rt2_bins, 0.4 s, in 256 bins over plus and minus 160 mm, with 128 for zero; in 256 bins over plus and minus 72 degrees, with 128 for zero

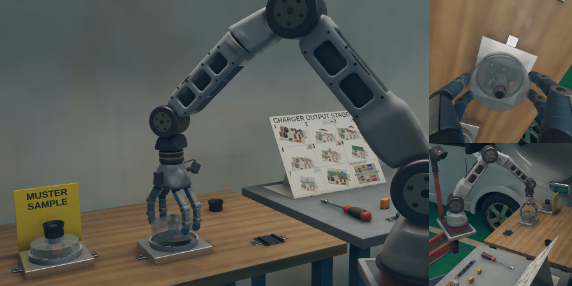R 821 -182 74, 0 -1 -100, -79 61 -1, 98, tips 19 -58 147, 18 56 147, -18 56 147, -18 -58 147. Base. Camera 619 946 455, 9 -98 -16, -100 -8 -2

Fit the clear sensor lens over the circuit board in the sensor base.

0 128 128 120 128 128 128 88 128 128 128 128 128 128 128 128 128 128 128 128 128 128 128
